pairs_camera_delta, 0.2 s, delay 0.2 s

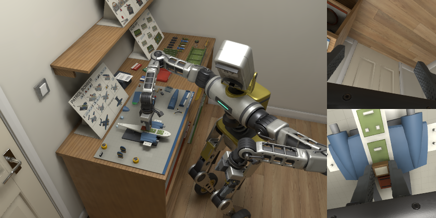R -82 98 1565, 3 74 67, -30 65 -70, 23. L 230 288 1096, -31 71 63, 3 67 -74, 110. Base. Camera 1228, -3 -74 -67

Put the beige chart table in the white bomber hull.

R: position x=+0 y=+2 z=+2 rotation rx=+0.0 ry=+0.0 rz=+0.1 grip=-23 | L: position x=+0 y=+0 z=+0 | base forward=+0 left=+0 turn_left=+0.0
